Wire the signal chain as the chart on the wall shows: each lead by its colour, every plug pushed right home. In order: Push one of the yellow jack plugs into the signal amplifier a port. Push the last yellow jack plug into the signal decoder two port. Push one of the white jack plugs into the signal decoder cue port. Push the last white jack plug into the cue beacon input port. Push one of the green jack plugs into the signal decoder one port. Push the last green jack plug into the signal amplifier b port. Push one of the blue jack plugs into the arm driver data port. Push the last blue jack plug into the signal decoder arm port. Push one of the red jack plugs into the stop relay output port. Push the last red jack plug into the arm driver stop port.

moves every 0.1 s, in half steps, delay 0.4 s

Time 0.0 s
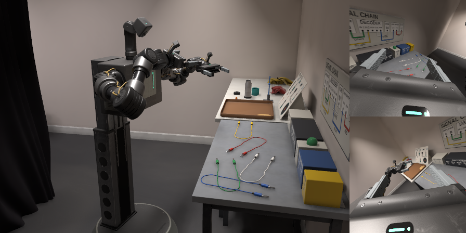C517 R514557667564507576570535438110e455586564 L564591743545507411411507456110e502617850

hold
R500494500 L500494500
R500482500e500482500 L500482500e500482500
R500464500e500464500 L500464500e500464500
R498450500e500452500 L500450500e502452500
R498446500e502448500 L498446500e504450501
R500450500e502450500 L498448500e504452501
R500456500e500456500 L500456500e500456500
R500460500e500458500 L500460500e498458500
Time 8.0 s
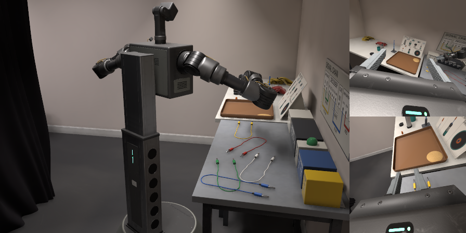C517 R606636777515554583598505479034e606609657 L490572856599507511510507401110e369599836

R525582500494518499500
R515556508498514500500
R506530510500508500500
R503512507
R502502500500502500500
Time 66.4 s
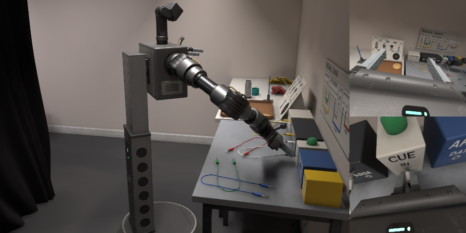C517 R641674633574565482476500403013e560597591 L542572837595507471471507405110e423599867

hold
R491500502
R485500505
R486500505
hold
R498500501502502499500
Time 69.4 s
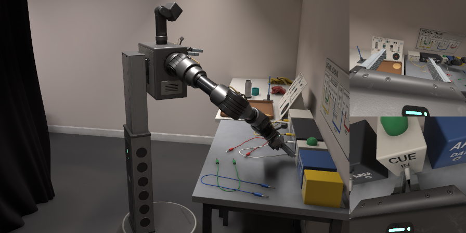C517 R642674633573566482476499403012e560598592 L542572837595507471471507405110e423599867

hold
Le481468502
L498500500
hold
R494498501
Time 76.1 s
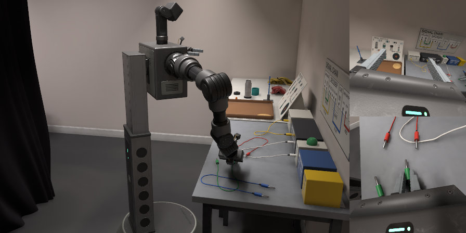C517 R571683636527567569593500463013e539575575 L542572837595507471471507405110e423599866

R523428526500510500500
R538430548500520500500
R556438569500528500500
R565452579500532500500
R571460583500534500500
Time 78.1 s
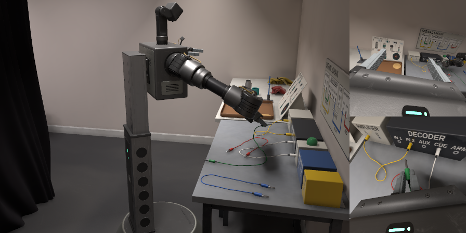C517 R626658702572567519524501403013e584606623 L542572837595507471471507405110e423599867

R566548553500536500500
R567548530500536500500
R556540507500530500500
R538530495500520500500
R519520488500510502500
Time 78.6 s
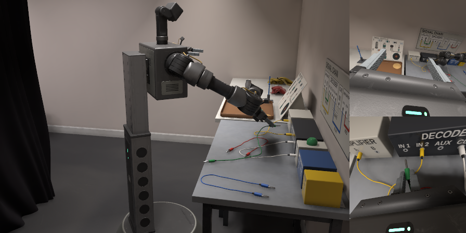C517 R643667722574567494492500400013e590613660 L542572837595507471471507405110e423599867

R509512490500506502500
hold
hold
hold
hold
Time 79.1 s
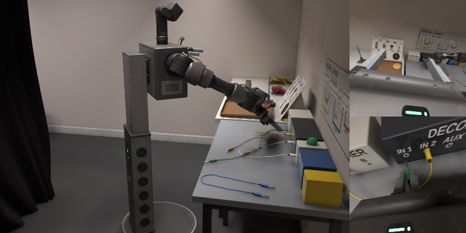C517 R653673722572567482476500403013e591611670 L542572837595507471471507405110e423599867

hold
hold
hold
R500502498
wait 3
R514496495
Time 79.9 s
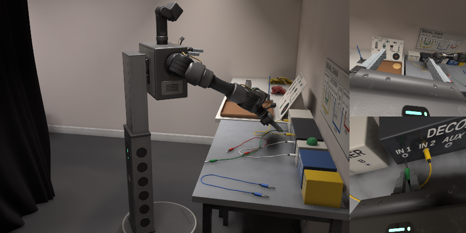C517 R653674722572567482476500403013e591611670 L542572837595507471471507405110e423599867

R529494490
R535496490
R533500491502498500500
R531500491
R531500491
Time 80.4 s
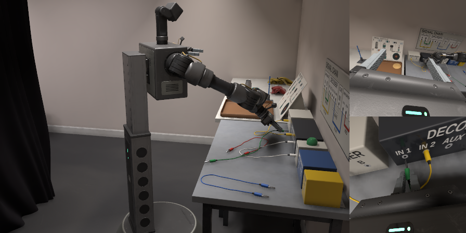C517 R655673721572567482476500403013e592610670 L542572837595507471471507405110e423599867

R531500491
R535500492
R529500492
hold
hold
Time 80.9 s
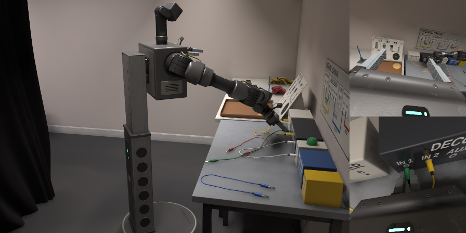C517 R661673719571568483477500403013e593606670 L541572837595507471471507405110e423599867

R505500497
R496500499
R494500501
R494498501499500498500
hold
hold
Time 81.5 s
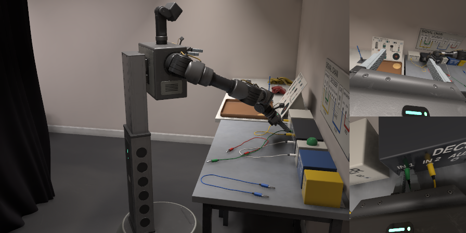C517 R663674719571568483476500403013e593606670 L542572837595507471471507405110e423599867

hold
R496498501500500500521
hold
hold
hold
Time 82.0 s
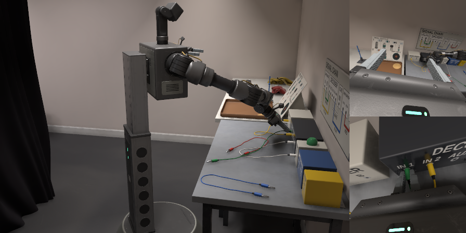C517 R663674719572567482476500403013e593606670 L543572837595507471471507405110e423599867

R494498501
hold
hold
hold
hold
hold
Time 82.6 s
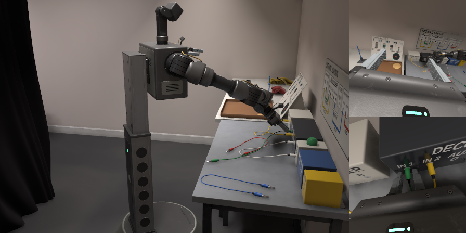C517 R662673719572567483477500403034e593606670 L542572837595507471471507405110e423599867

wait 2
R500500500
R493490503
R478470505
R461448501500496500500
R449430490500490500500
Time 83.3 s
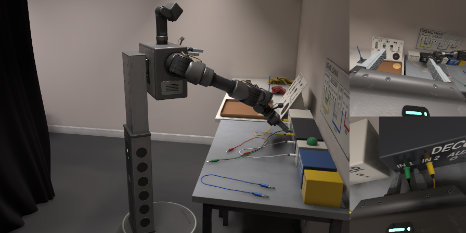C517 R662673719572567483476500403034e593606670 L542572837595507471471507405110e423599867

R447424473500480500500e495508445
R451432455500470500500
R454444442500466500500e500476395
R454450436500464500500e502448379
R454452436500462502500e494436369
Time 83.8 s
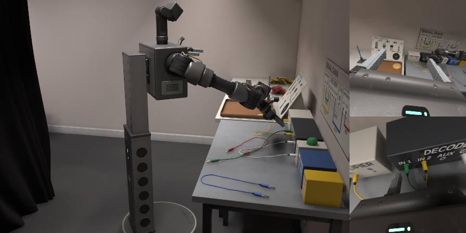C517 R652660718573567488484500401034e592608662 L542572837595507471471507405110e423599867

R451458439499460504500e477446363
R449464439500460502500
R449464439500462502500
R449466439500460502500
R449470439500460502500
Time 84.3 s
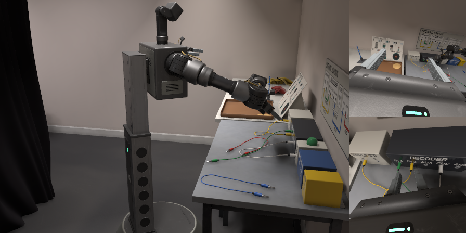C517 R641647703573567512516500401034e591598632 L542572837595507471470507405110e423599866

R450472441500460500500
R450474443502462500500
R458478451502466500500
R470484464500476500500
R482492479500484500500
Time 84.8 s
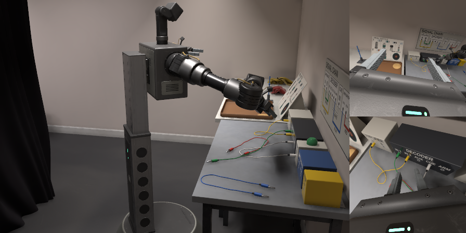C517 R628640687565568534547500412034e574590600 L542572837595507471470507405110e423599867

R492496490
hold
hold
hold
B500500495
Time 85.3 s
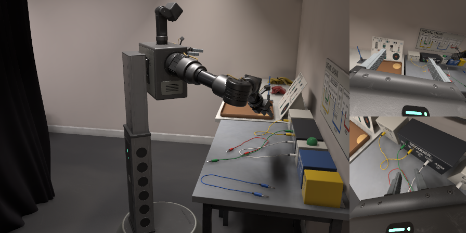C517 R621636679557568546563500422034e561583588 L542572837595507471471507405110e423599867

B500500481
R499500498 Le481466502 B500500463
L503500497 B500500449
Le500490502 B500500442
R499500496 B500500443
L500498500 B500500451
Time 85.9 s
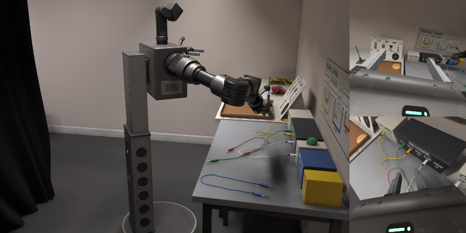C517 R619636674559568544560500420034e553582583 L546572835594507467467507406110e430597869

B500500466
R501500504 B500500485
L497500503e492494500 B501500492
R501500504 Le510524494 B502500485
R500500500 Le498496500 B504500471
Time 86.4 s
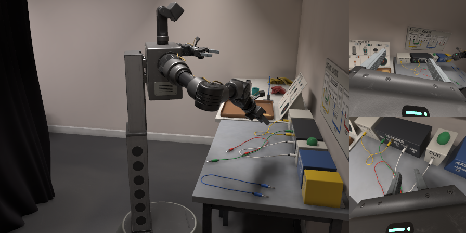C517 R607636644566568532543500410034e526582569 L568572816586507450449507414110e458596874

L503500497 B506500459
L503502495 B507500449
R499502496 Le504510499 B508499440
L500498498 B509499433
B511499428
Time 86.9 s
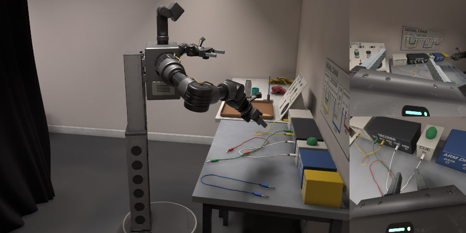C517 R602636635568568526536500407034e515582565 L576572809582507443443507418110e472595875

L500500498e507506497 B511499425
R500500498 B511499423
B510499424
B510499426
B510499432
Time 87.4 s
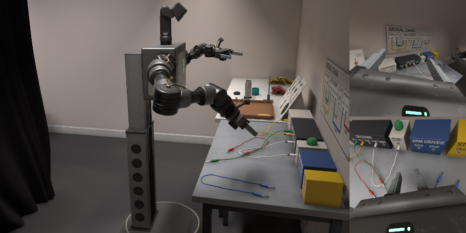C517 R582636604573568509512500401034e479582558 L599572780566507425425507435110e518596868

B509499439
B507499447
B506500458
R500498502 Le497492503 B504500468
R501498502 L499500504 B502500479
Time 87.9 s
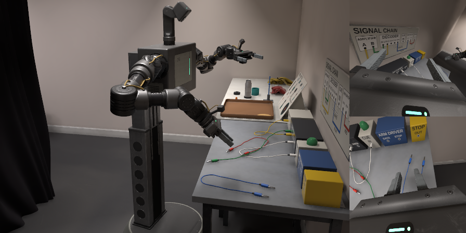C517 R552636577572568489485500401034e440582561 L616572741543507410410507458110e561597849

Le494490507
R503500503 L501500506e502522490
hold
hold
hold
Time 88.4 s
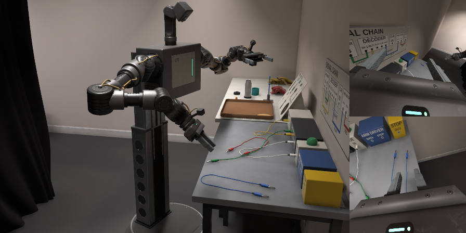C517 R536636568570568480472500404034e426582565 L620572723531507405405507470110e576596839

R498500500
hold
hold
L500500500
hold
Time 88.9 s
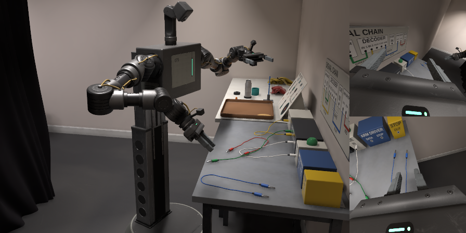C517 R536636568570568480472500404034e427582565 L621572723531507405405507470110e576599838

hold
hold
L500502500
L504506501500500502500
L510512500e501512494
L515520499499500504500e503520488
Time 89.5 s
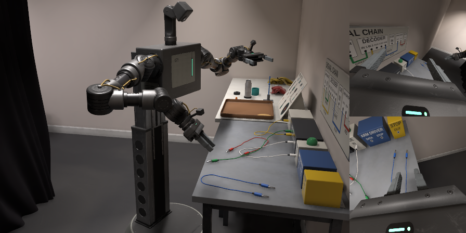C517 R536636568570568480472500404034e427582565 L620572723531507405405507469110e576599838

L517528498501500506500e503528486
L518536494500502508500e504534482
L519542490500502508500e506540477
L518550484500504510500e508544473
L518558476500506510500e512548466
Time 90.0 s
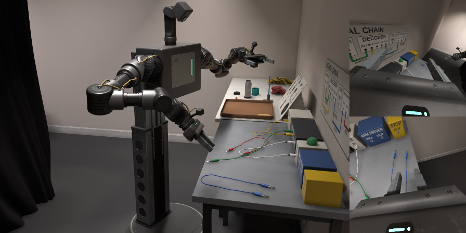C517 R536636568570568480472500404034e427582565 L623576723531508405405504469110e576602837

L513564464500510510500e516552459
L507568452499514512500e520554449
L500570440501518513500e526554441
L488572427502522511500e530552433
L478570412502526509500e534550426
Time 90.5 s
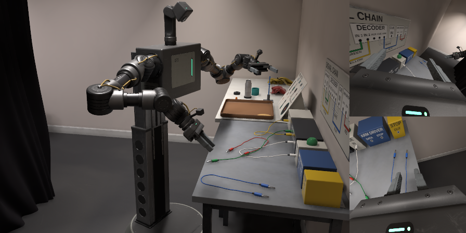C517 R536636568570568480472500404034e427582565 L627589718525510404403496474110e579614829

L464568401503530507500e540544417
L450564391503536505500e544538410
L437560384503540503500
L425554383504542499500
L412548385507546496500
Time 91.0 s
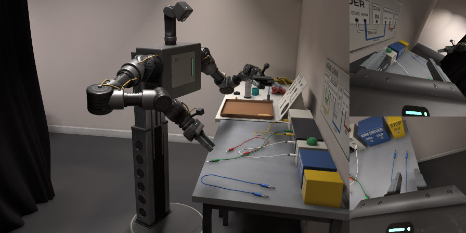C517 R536636568570568480472500404034e427582565 L624607698504512401401487494110e587627811

L403544391508548492500e555496392
L396540399509550488500e556484392
L397540414510548484500e552476393
L398540426511548480500e548470394
L405540442513548478500e543460397
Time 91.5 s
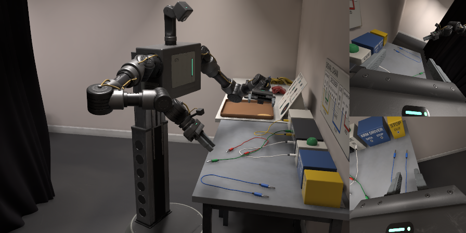C517 R536636568570568480472500404034e427582565 L604621668467516407406488532110e600632783

L412542456513546478500e540454401
L425542470514544477500e534450409
L439542481514540475500e530446417
L451540488514536475500e524444424
L464540498514532477500e520446433
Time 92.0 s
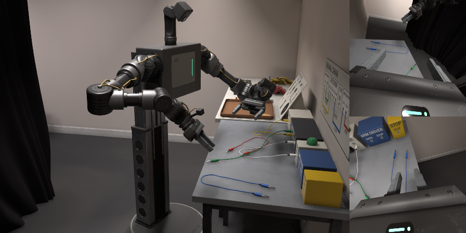C517 R536636568570568480472500404034e427582565 L579631650436532431426497567110e611624757

L475536502513528478500e516450442
L485530505511524480500e512454449
L492526506510520482500e508460457
L498522508510516484500e506466466
L501516506507512487500e504474476
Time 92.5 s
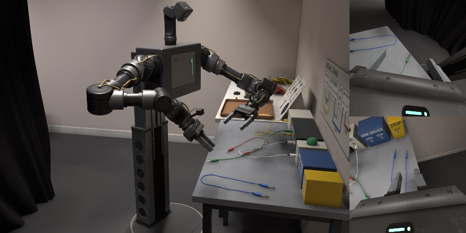C517 R536636568570568480472500404034e427582565 L567641648427553457450501587110e617611739

L501510504504506491500e504482484
hold
L500500502500502498500
hold
hold
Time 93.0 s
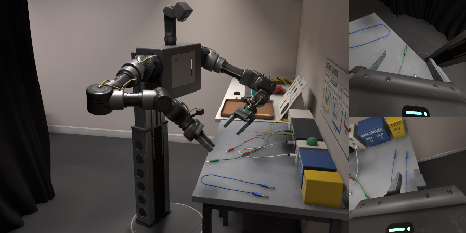C517 R536636568570568480472500404034e427582565 L566647649430565471462500592110e618603731

L494520499500500500460e498502500
L487542495500500500460e497504497
L481566493501500502460
L477576493501498502460
L473580492500498500460
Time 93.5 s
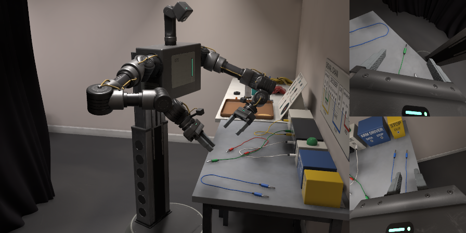C517 R536636568570568480472500404034e427582565 L566648649430565471463500593110e618603730

L472570489498498500460
L474552490500500500500
L480532491
L489516495
L494508499
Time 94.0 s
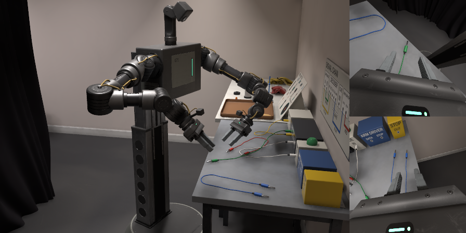C517 R536636568570568480472500404034e427582565 L560666647429565471462500593046e613611728

hold
hold
hold
hold
L484514490500504500500
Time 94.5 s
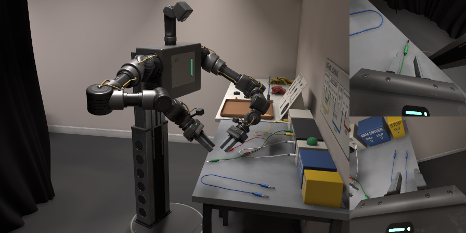C517 R536636568570568480472500404034e427582565 L557671646429565472462499593035e611614726

L465532481500506500500
L454544477498508500500
L454546479499508498500
L465540483
L476534490
L488522497500500500500
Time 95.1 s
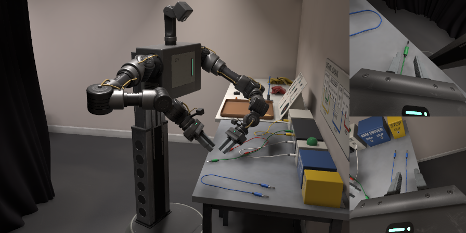C517 R536636568570568480472500404034e427582565 L552675644428565474465499594035e607616721

L496510499
hold
hold
L498500500500500500465
hold
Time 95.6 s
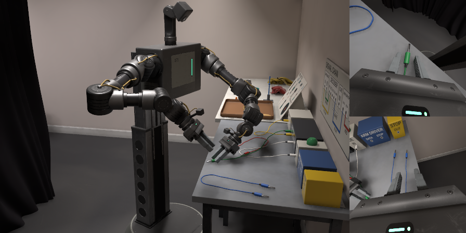C517 R536636568570568480472500404034e427582565 L546683640428565476468500595035e602619716

hold
hold
hold
hold
hold
hold
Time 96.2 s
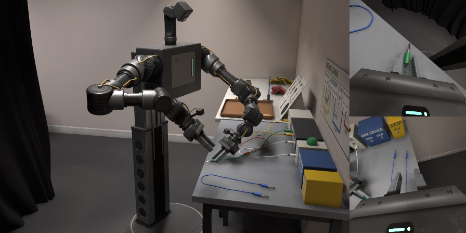C517 R536636568570568480472500404034e427582565 L545683640428565476468500595013e602619716

L502474500500498500500
L505448505500496500500
L520430519500486500500
L536432539500476500500
L551444555500468500500
L557458561500464502500
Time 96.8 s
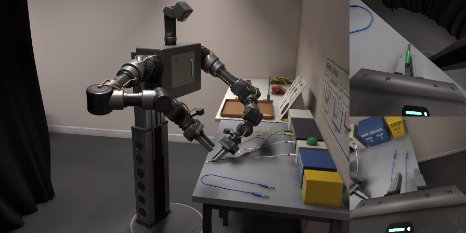C517 R536636568570568480472500404034e427582565 L545680640428565475467500594013e604618718

L559466561500460502500
L559468561500460502500
L557468561500460502500
L559470563500460500500
L560474566500460500500
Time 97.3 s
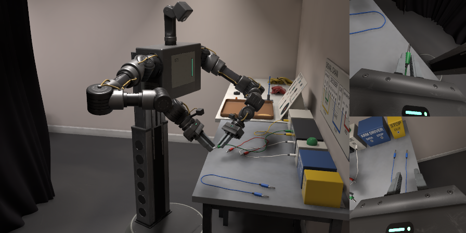C517 R536636569570568480472500404034e427582565 L556666652437565458445500583013e614617744

L561474564500460500500
L561476564500460500500
L561478564500460500500
L563482564500462500500
L563482564500462500500
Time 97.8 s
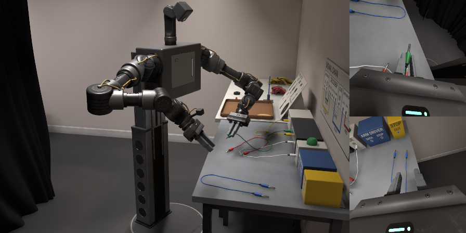C517 R536636568570568480472500404034e427582565 L572658668455565439419500559013e616614773

L562486566500460500500
L562488568500460500500
L562490566500460500500
L562492566500460500500
L564494569498458500500
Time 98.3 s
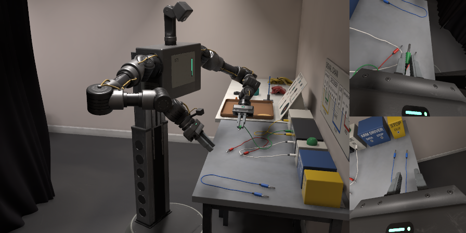C517 R536636568570568480472500404034e427582565 L588653684479565427404500528013e612606798

L562498568498460500500
L562502568500460500500
L563504571500460500500
L563508571500460500500
L561512570500460498500
